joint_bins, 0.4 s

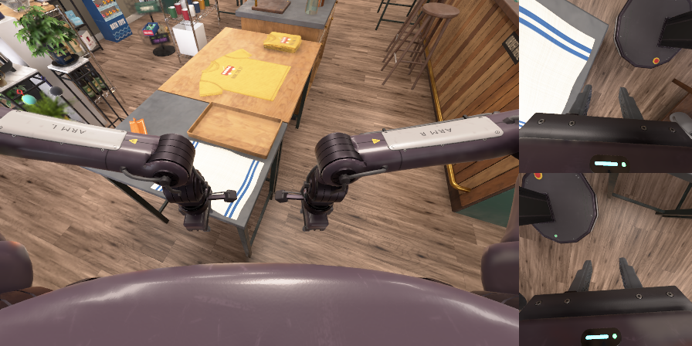R joints 97 41 -115 131 -71 -9 87, 313 -136 91, 0 0 -100, 100 1 0, 44. L joints 103 42 -122 133 -67 -8 87, 313 156 92, 0 0 -100, -100 -1 0, 44. Torso joints 748. Base. Head 0 57. Camera 123 1 645, 54 0 -84, 0 -100 0

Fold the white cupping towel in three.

128 127 128 128 128 128 129 102 128 129 128 129 128 128 128 103 128 160 69 174 128 128
